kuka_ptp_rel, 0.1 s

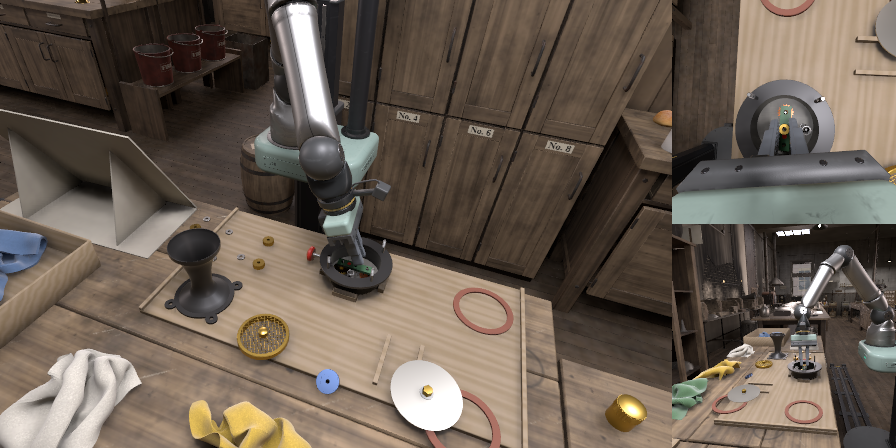R joints -17 33 17 111 22 31 94, 439 328 70, -6 37 -93, 99 16 0, 14. Torso joints 538. Camera 1011 462 610, -74 -24 -62, -36 93 6

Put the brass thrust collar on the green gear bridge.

PTP_REL {A1 0.16, A2 0.18, A3 0.05, A4 0.11, A5 0.05, A6 -0.24, A7 -0.25}
GRIP(0.4)
